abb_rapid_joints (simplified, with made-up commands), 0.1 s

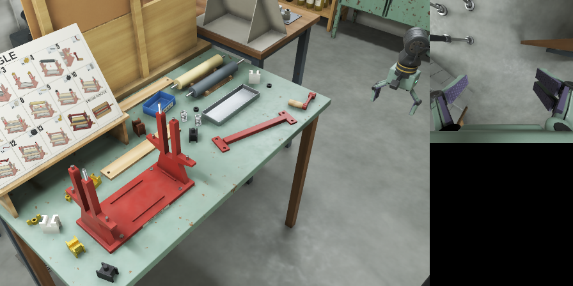R joints 106 92 -81 133 -82 95 -63, 493 -224 68, 0 0 -100, 100 0 0, 120. Torso joints 618. Base. Camera 203 1031 928, 49 -56 -67, -75 -66 0
MoveAbsJ [106.3,92.2,-80.8,132.7,-82.2,95.3,-63.0], v10, fine, tool0;
g_MoveTo 119.9;
Set_torso [618.0];
Set_base [0.0,0.0,0.0];

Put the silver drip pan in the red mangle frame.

MoveAbsJ [106.1,92.2,-80.9,132.7,-82.2,95.3,-62.9], v80, fine, tool0;
Set_base [14.7,11.0,0.0];
